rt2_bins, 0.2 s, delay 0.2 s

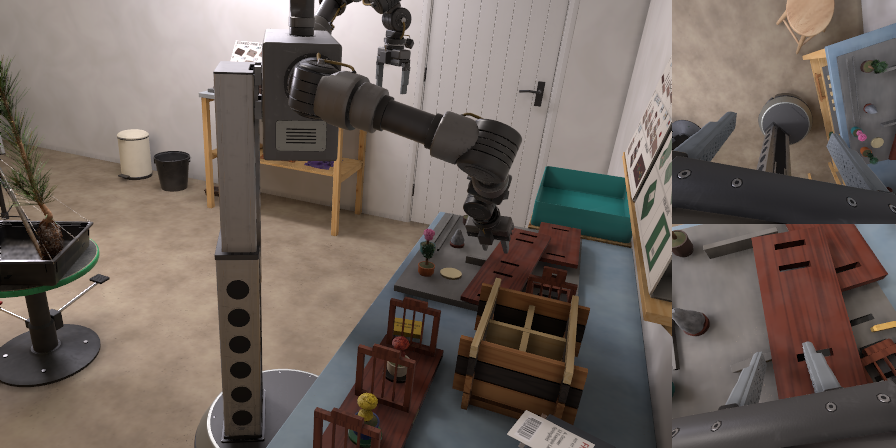R 578 -142 91, 45 39 -80, 78 -61 14, 45. L 360 360 424, 0 0 -100, 50 -87 0, 110. Base. Camera -13 -1438 732, 11 91 -40, 99 -10 4

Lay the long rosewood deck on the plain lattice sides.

0 129 128 121 132 123 128 150 128 128 128 128 128 128 0 128 128 128
